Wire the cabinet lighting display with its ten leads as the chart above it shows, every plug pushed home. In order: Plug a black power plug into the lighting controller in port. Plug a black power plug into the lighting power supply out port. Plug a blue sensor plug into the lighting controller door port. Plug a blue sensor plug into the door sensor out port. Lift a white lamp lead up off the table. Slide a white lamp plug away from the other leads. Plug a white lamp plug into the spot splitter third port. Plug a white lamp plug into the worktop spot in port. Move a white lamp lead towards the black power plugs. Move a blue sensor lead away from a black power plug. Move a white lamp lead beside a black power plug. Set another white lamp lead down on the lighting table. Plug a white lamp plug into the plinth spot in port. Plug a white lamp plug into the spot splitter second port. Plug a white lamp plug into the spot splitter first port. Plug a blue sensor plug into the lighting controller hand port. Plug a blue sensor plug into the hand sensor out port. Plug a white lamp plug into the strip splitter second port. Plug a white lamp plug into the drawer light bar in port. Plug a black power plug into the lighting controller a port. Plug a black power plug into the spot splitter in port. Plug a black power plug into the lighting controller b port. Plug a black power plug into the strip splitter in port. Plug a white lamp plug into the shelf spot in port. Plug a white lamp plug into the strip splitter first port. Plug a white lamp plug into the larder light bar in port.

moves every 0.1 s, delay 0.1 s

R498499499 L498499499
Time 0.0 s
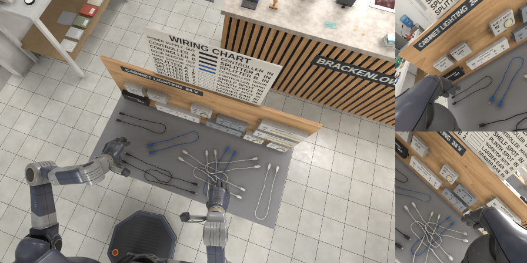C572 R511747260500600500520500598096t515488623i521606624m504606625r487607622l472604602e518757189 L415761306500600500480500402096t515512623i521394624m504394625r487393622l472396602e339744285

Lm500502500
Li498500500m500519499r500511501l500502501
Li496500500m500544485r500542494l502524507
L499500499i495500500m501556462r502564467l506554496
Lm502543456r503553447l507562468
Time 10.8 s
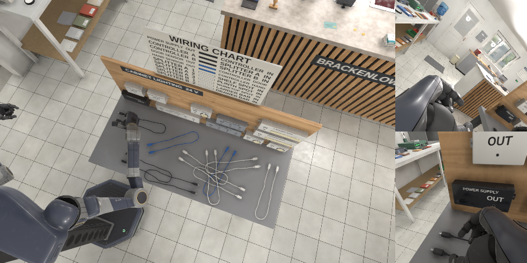C572 R388832380439577520531500595018t515523625i515570625m506544574r490540566l479539560e421802270 L247807378599514499499500400018t515476624i515430626m506457575r490460566l478461559e242816292

R485517527500498500500
R491519515501499500500
R497518505e494501507
R501512500501500500500
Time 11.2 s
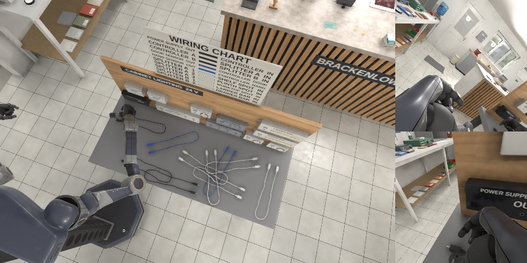C572 R382840390438576517528500596018t515523625i515570625m506544574r490540566l479539560e417801278 L247807378599514499499500400018t515476624i515430626m506457575r490460566l478461559e242816292

hold
hold
hold
hold
R500499498
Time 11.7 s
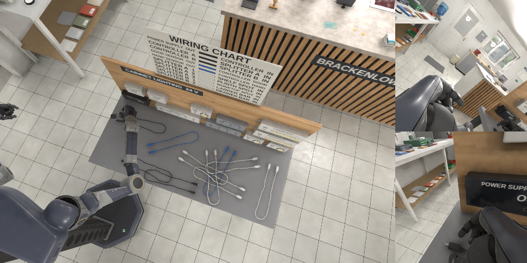C572 R382842391438576518527500596018t515523625i515570625m506544574r490540566l479539560e417801278 L247807378599514499499500400018t515476624i515430626m506457575r490460566l478461559e242816292

R501498498
hold
hold
hold
R498503503500501500500
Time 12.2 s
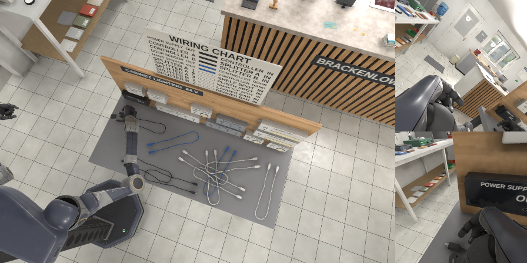C572 R382842390438576518527500596018t515523625i515570625m506544574r490540566l479539560e417801278 L247807378599514499499500400018t515476624i515430626m506457575r490460566l478461559e242816292

R496507507500502500500t500503500i500499500
R497509505500502500500t500507499i500495499m500500499r500500499l500500499
R499511501t500504500i500497500m499500500r500500501l501500500
R500510499500501500500t500505499i500495499m500500499r500500499l501500500
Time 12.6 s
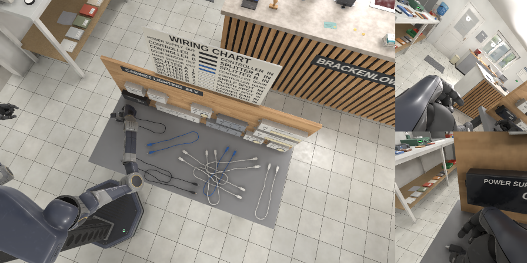C572 R381846393438576519530500596012t515528624i516567625m506544574r490540566l479539559e415801280 L247807378599514499499500400018t515476624i515430626m506457575r490460566l478461559e242816292

R500507499t501511497i501489497m500500498r500500498l500500498
Rt500499500i499499500m500500501r500500501l499500500
R500501498m500500501r500500501l500500501
Rt499493502i499506502
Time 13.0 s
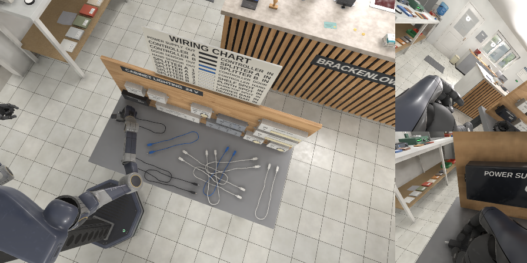C572 R381848393439576519530500595008t516531624i515564625m506543574r490540566l478539559e414802280 L247807378599514499499500400018t515476624i515430626m506457575r490460566l478461559e242816292

Rt499502501i500498501
Ri500496500
Rt499505500i500495500
Rt499506500i500494500
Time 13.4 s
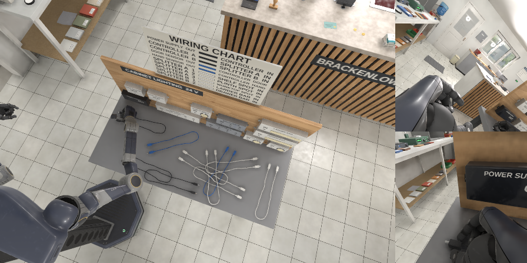C572 R381848393438576519530500595006t516531625i515562625m506543574r490540566l479539560e414802280 L247807378599514499499500400018t515476624i515430626m506457575r490460566l478461559e242816292

Rt499506499i501495500
Rt499506500i501494500
Rt499505498i501494498
Rt500514495i502486495m500500498r500500498l500500498
Rt501523490i504478490m500500497r500500497
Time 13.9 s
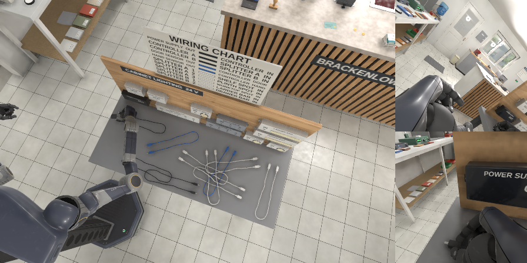C572 R381848393438576519530500595002t516534625i516558626m506543574r490540566l479539560e414802280 L247807378599514499499500400018t515476624i515430626m506457575r490460566l478461559e242816292

Rl501500497
Rt501524490i504477490m500500497r500500497l501501497
Rt501517494i503484494m500500497r500500497
Rt500511497i501490496m500500497r500500497l500500498
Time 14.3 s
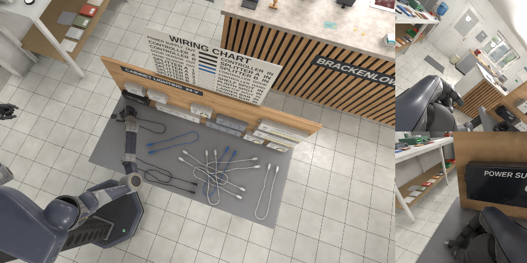C572 R381848393439576519530500595000t516536624i517558626m506544571r490540563l479540556e414802280 L247807378599514499499500400018t515476624i515430626m506457575r490460566l478461559e242816292

Ri500489496m500500497r500500497l500500498
Rm500500497l500500498
Rt500512496i502487496m500500497r500501497l500501498
R500495497500501500500t501518493i503481492m500500497l500501498
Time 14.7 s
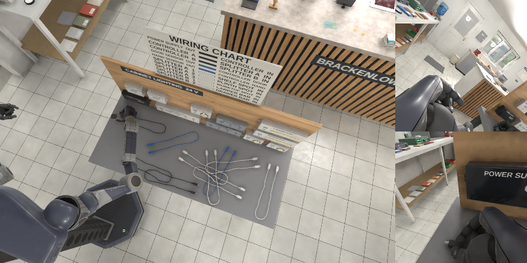C572 R381848393439576519530500595001t516535624i516558626m506544567r490540559l479540554e414802280 L247807378599514499499500400018t515476624i515430626m506457575r490460566l478461559e242816292

R499488494500502500500t502524490i505476489m500500497
R497481491500506500500t501516494i503483493r500501498l500501498
R496477488500512500500t501515495i502486495m500501498
R499475487500516500500t502516494i503484494l500501499
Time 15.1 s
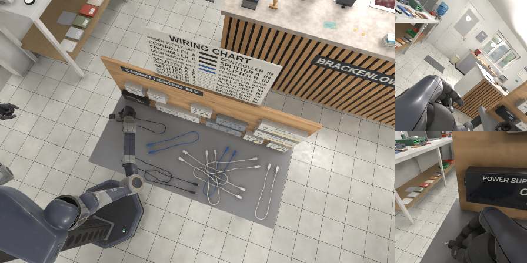C572 R380842390440577523537500593000t516535624i516558625m506544564r490541557l478541551e416804275 L247807378599514499499500400018t515476624i515430626m506457575r490460566l478461559e242816292

R506477488500518500500t502520492i503481492r499501499
R514482489501519500500t502523491i504478490r499502499
R521489489500519500500t503525489i505475488e490512486
R525493490500519500500t503528487i505472486r500501500e491510489
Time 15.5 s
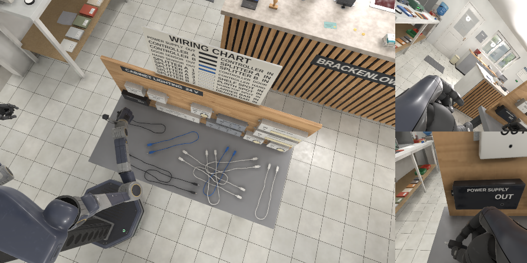C572 R384834386449576539561500579000t516536624i516558625m506545563r490543556l478542551e412810268 L247807378599514499499500400018t515476624i515430626m506457575r490460566l478461559e242816292

R526495490500518500500t504531485i505470484e490509491
R526496490500518500500e489508493
R525497491500518500500e490507495
R525498491500518500500e491506497
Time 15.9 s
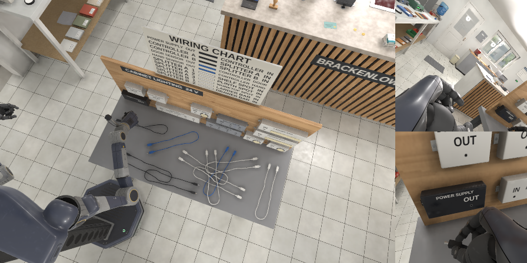C572 R396832382462576552580500559000t516536624i516558625m506545563r490543556l478542551e407814264 L247807378599514499499500400018t515476624i515430626m506457575r490460566l478461559e242816292

R525498491500519500500t503527488i505472486e493504499
R525497491500519500500t502519493i503480492m500500499r500500499
R525498491500518500500t503520492i504479491
R525498492500518500500t502518493i503481492
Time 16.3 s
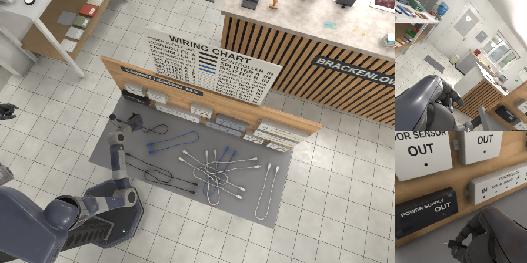C572 R408831379478576561594500534000t516536624i516558626m506545562r490543556l478542551e404815264 L247807378599514499499500400018t515476624i515430626m506457575r490460566l478461559e242816292

R525499492500518500500t502514495i503485494
R526498493500518500500
R525498493500518500500
R525498494500519500500m500500501
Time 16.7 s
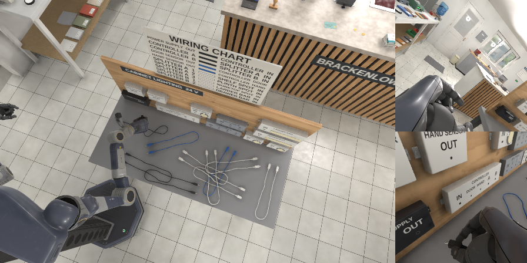C572 R419830376495576565600500508001t517536624i516558625m506545562r490543555l478542551e403815267 L247807378599514499499500400018t515476624i515430626m506457575r490460566l478461559e242816292

R526498495500519500500e506492515
R526498496500518500500
R526499498500518500500
R523500503500516500500
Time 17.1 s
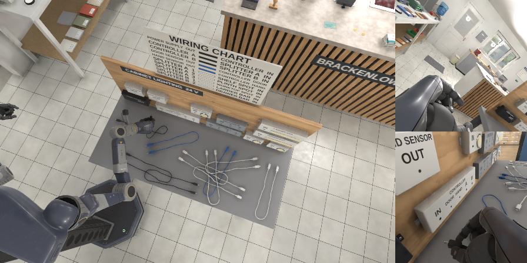C572 R431830375513576563598500480001t517536624i516558625m506545563r490543555l478542551e405812274 L247807378599514499499500400018t515476624i515430626m506457575r490460566l478461559e242816292

R520500509500513500500
R515500512500508500500
R509500512
R505500508
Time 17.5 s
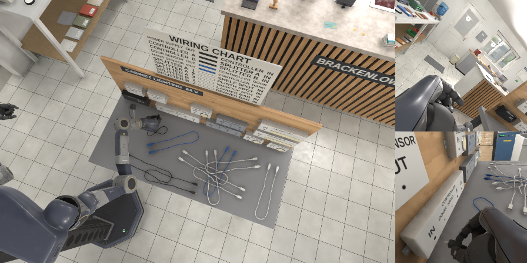C572 R439830379523576560593500464001t517536624i516558625m506545563r490543555l478542551e406806282 L247807378599514499499500400018t515476624i515430626m506457575r490460566l478461559e242816292

R502499503500500500500
hold
hold
hold
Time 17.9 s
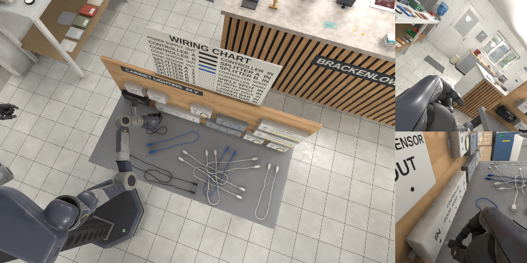C572 R440830381523576560593500463001t517536624i516558625m506545563r490543555l478542551e406806283 L247807378599514499499500400018t515476624i515430626m506457575r490460566l478461559e242816292

R503501501501498500500
R505501502501497501500
R504501502
R503500502
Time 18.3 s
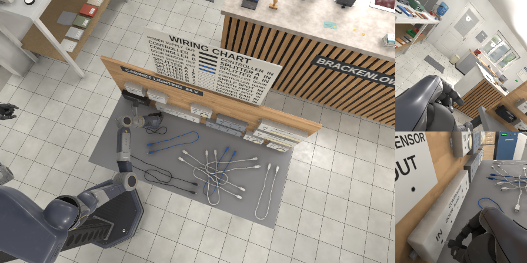C572 R441830382521576561594501466001t517536624i516558625m506545563r490543555l478542551e407806283 L247807378599514499499500400018t515476624i515430626m506457575r490460566l478461559e242816292

R501499502500499500500
R501499501
R501499501
R501499501
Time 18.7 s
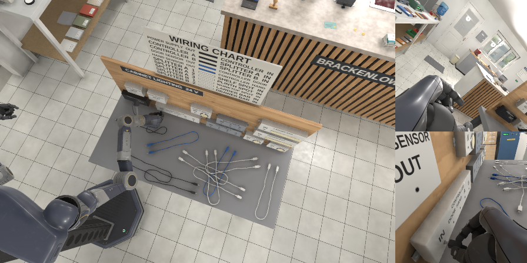C572 R442830383521576561594501467001t517536624i516558625m506545563r490543555l478542551e407805284 L247807378599514499499500400018t515476624i515430626m506457575r490460566l478461559e242816292

R501500502501501500500
R501500503t502516495i502484494
R500499504500501500500t503519493i503480492
R500500505500501500500t504522491i504477490
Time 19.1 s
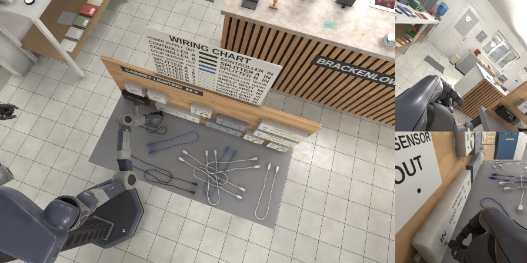C572 R442830384522576561594501465001t516536624i516558625m507545563r490543555l478542551e407804285 L247807378599514499499500400018t515476624i515430626m506457575r490460566l478461559e242816292

Rt504525489i505475488
Rt505528488i506472486
Rt505530486i506469484
hold
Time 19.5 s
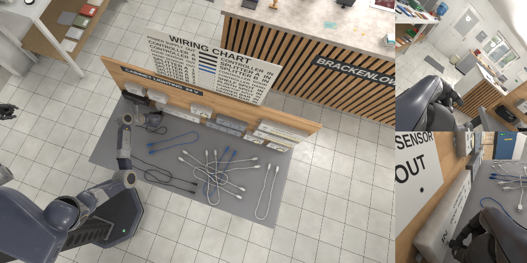C572 R442830384522576561593501464000t516536624i516558625m507545563r490543555l478542551e406804286 L247807378599514499499500400018t515476624i515430626m506457575r490460566l478461559e242816292

hold
R501498503500501500500t506532484i507467482
R500497504499502501500t506534483i507465480
R500500505
R501503505i508465480
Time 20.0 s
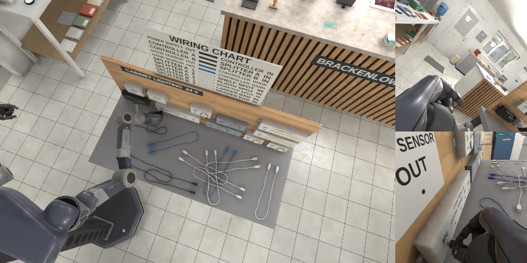C572 R442830385523577559593502462000t516537624i516558625m507545563r490543555l478542551e406802288 L247806378599514499499500400018t515476624i515430626m506457575r490460566l478461559e242816292

R501500506501500500500
R501497506
R500499507501500499500
R500502507
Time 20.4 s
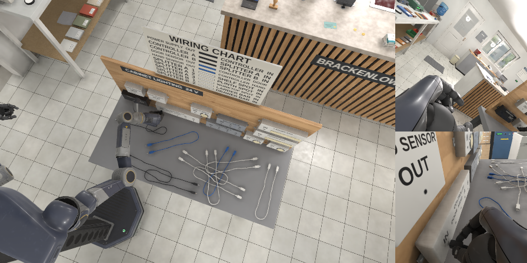C572 R442830385523577559592502461000t515537624i516558625m507545563r490543555l478542551e406802289 L247806378599514499499500400018t515476624i515430626m506457575r490460566l478461559e242816292

R501502508501500500500
R501500507
R500499505
hold
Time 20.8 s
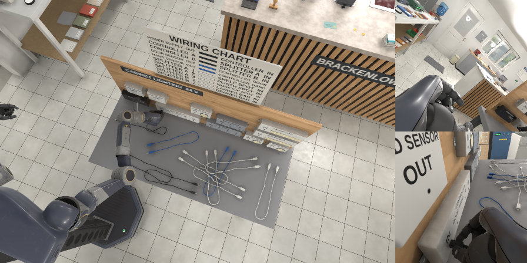C572 R442830386524577559592502460000t515537624i516558625m507545563r490543555l478542551e406801290 L247806378599514499499500400018t515476624i515430626m506457575r490460566l478461559e242816292

hold
R501499502
R502499500t506526489i505472487
R503499499t502509497i502490497
R502498498t500499500i500501500
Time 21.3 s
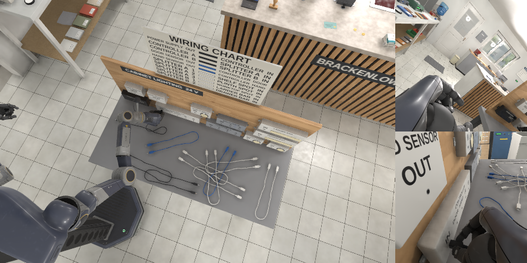C572 R442830386524577559592502461000t515537624i516558625m507545563r490543555l478542551e406802289 L247807378599514499499500400018t515476624i515430626m506457575r490460566l478461559e242816292

R502498498t499498500i499502500
R501498497t500501500i499500500
R498492488t500501500i500501500e505503493
R495486479500499500500t501495500i500505500m500500501r500499501l500500501
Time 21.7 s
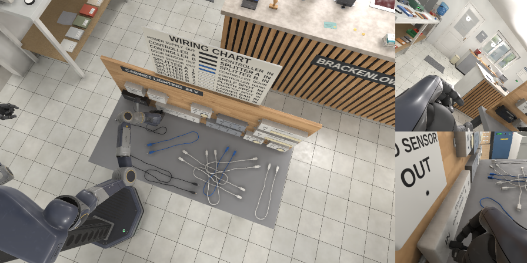C572 R442830385524577560592502461004t514534624i515560626m507545563r490543555l478542551e407803287 L247807378599514499499500400018t515476624i515430626m506457575r490460566l478461559e242816292

R492486474500494500500t500488499i499510499m500498504r500498504l500498504
R490490474500489500500t500489500i499509500m500497505r500497505l500499503
R486495480500485500500m500500505r500499506l501498505
R481498487500483500500m500500504r500499504l500500503
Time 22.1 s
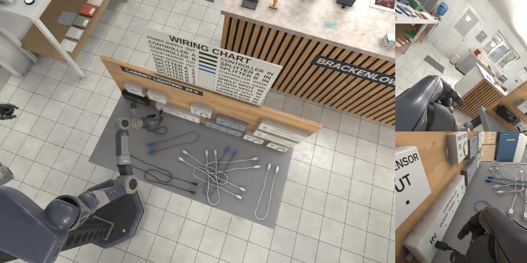C572 R438824375517577562596502472017t515524624i515569625m507543567r490541560l478540554e407810274 L247807378599514499499500400018t515476624i515430626m506457575r490460566l478461559e242816292

R478501493500482500500i500501500l500500503
R477502496500482500500m500500502r500500502l500500502
R476503498500482500500m500500502r500500502e497506483
R476503499500482500500m500500502r500500502e498505485
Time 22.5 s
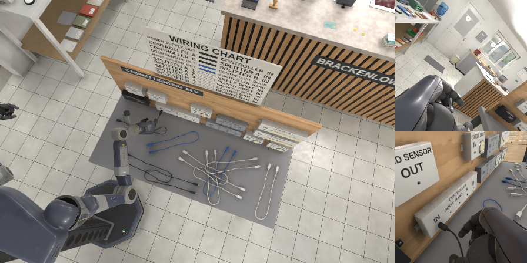C572 R427825372499577564600501499019t514523624i515571626m507543570r490540563l478540558e405815265 L247807378599514499499500400018t515476624i515430626m506457575r490460566l478461559e242816292

R477504500500482500500m500500502r500500502l501500501e497505487
R477504501500482500500m500500502r500500502e497505488
R477503501501482500500m500500502e498503490
R477503502501482500500l500499501e500502491
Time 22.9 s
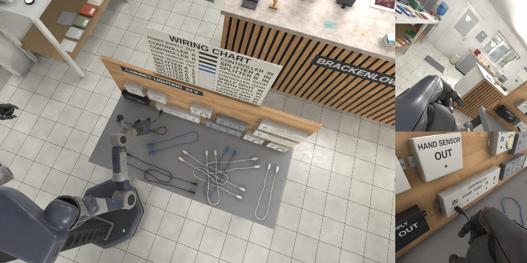C572 R416827373482577562596501526019t514523624i515571626m507543573r490540566l479540559e403816260 L247807378599514499499500400018t515476624i515430626m506457575r490460566l478461559e242816292

R477504502501482500500e501501493
R477505502500482500500
R477504502500482500500
R477504503500482500500
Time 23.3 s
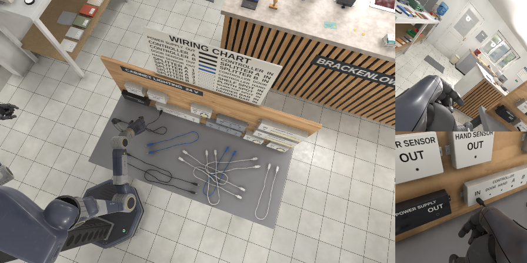C572 R405829374466577555586501552019t514523624i515571626m507543574r490540566l478539560e404817258 L247807378599514499499500400018t515476624i515430626m506457575r490460566l478461559e242816292

R477505503500482500500
R477505503500482500500
R477505503500482500500e514492504
R477505504501482500500
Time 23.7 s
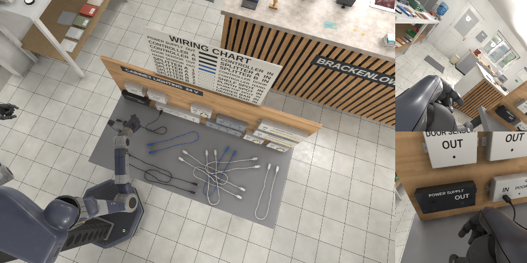C572 R394831376453577543568500573019t514523624i515571626m507543574r490540566l478539560e409814259 L247807378599514499499500400018t515476624i515430626m506457575r490460566l478461559e242816292

R478507503501482500500
R477508503500482500500
R478509503500482500500
R480512503500482501500
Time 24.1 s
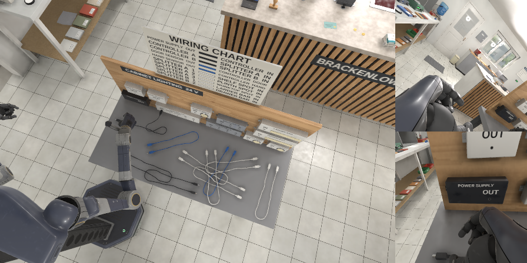C572 R385834377444577531549500587019t514523624i515571626m507543574r490540566l478539560e413811262 L247807378599514499499500400018t515476624i515430626m506457575r490460566l478461559e242816292

R488515502500486501500
R495517500501490500500e505494507
R499511499501495500500
hold
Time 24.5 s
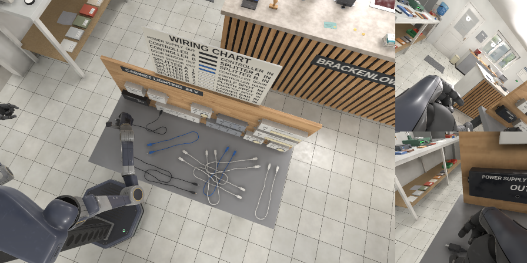C572 R379841378438577518528500596019t514523624i515571626m507543574r490540566l478539560e416807266 L247807378599514499499500400018t515476624i515430626m506457575r490460566l478461559e242816292

hold
hold
R497503503500503500500
R494507507500506500500i500499500
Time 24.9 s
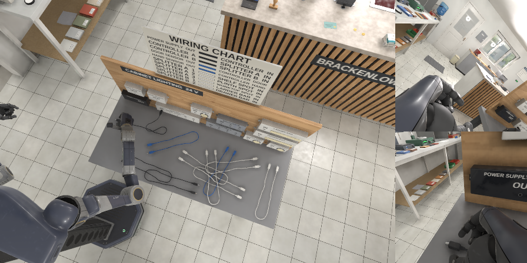C572 R378842379439577519529500596019t514523624i515571626m507543574r490540566l478539560e416808266 L247807378599514499499500400018t515476624i515430626m506457575r490460566l478461559e242816292

R495510505500506500500t501506499i501493499r500500499
R499511500500504500500t500503500i500496500r499500500
R500509498t501504499i501495499r500500499
R501507498t501511497i501489497m500501498r500501498l501501498
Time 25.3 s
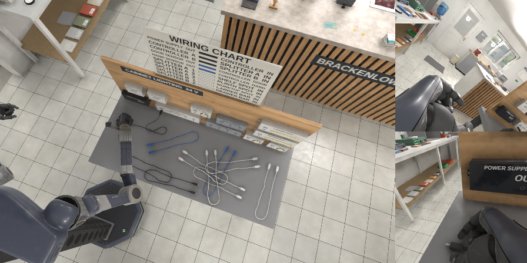C572 R377847380440577522535500594013t515526624i515566625m507543574r490540566l478539560e413810266 L247807378599514499499500400018t515476624i515430626m506457575r490460566l478461559e242816292

R500504499t500501500i500497500m499501501r501500500l501500500
Rt501508499i501492498m500500499r500500499l500500499
Rt499495502i499507502m500500502r500500501l500500501
Rt500499501i500500501m500500501l500500501
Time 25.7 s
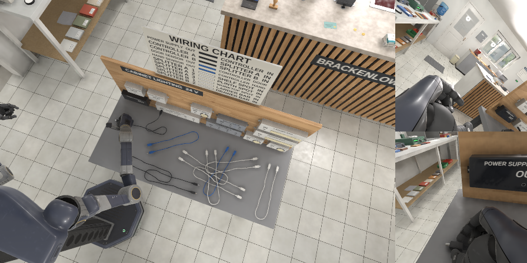C572 R377848381440577522535500594004t516532623i516559624m507543573r490540565l479539559e412810267 L247807378599514499499500400018t515476624i515430626m506457575r490460566l478461559e242816292

Rt499499501i499502501
Rt501511497i502489497m500500498r500500499l500500499
Rt502521493i503480492m500500497r500500497l500500497
Rt502522492i503479492m500500497l501500497
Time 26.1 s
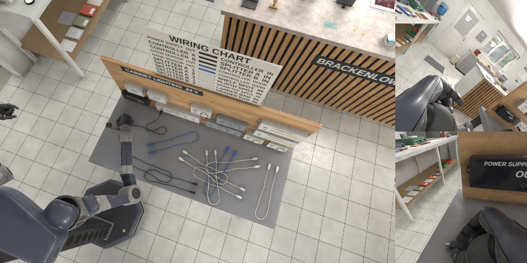C572 R377848380440577522535500594001t516535623i516558624m506544572r490540565l479539558e412810267 L247807378599514499499500400018t515476624i515430626m506457575r490460566l478461559e242816292

Rm500500497r500500497l501501497
Rm500500497r500500497
Rm500500497l500500498
Rm500500497r500500497l500500498
Rm500500497l500500498
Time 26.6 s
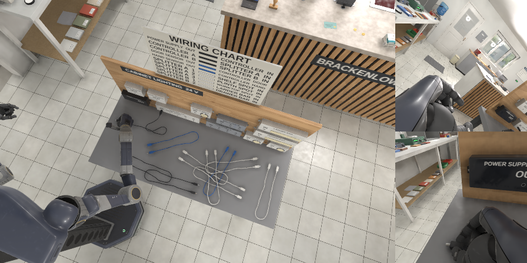C572 R377848381440577522535500594000t515535623i516557624m507544568r490540560l479540554e412810267 L247807378599514499499500400018t515476624i515430626m506457575r490460566l478461559e242816292

hold
R501498499t503523490i504478489m500500497r500501498l500501498
R501491499500502500500t503526488i505475487m500500497
R500484498500504500500t504528488i506473487r499501498l500501498
R499481497500510500500i504473486m500501498r499501498
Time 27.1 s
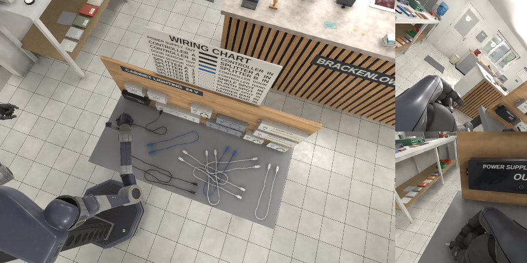C572 R377844380441577524537500593000t515535623i517557624m507544564r490541557l479541552e412810266 L247807378599514499499500400018t515476624i515430626m506457575r490460566l478461559e242816292

R499481497501516501500l500501499
R499481497501518501500
R501481498500519501500r500502499
R506484498500520501500e485507500
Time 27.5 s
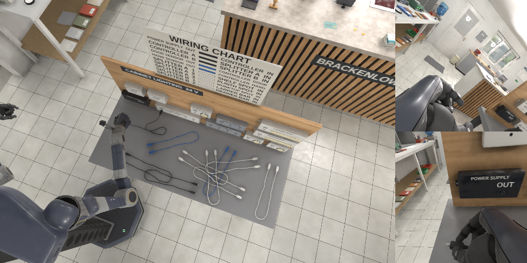C572 R377836380448576539560500580000t515536623i516557624m507545563r490542556l478542551e404815263 L247807378599514499499500400018t515476624i515430626m506457575r490460566l478461559e242816292

R511488498501520500500e488505500
R515491499501519500500
R516494500501519501500
R516495499501519501500
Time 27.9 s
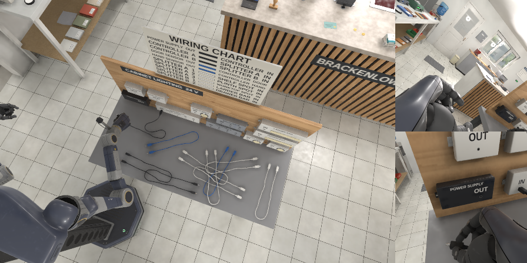C572 R384832381461575554581500559000t515536623i516557624m507545563r490543556l478542551e399817264 L247807378599514499499500400018t515476624i515430626m506457575r490460566l478461559e242816292

R516496499500519500500
R517497500500519500500
R517497500501519500500
R517497500501519500500
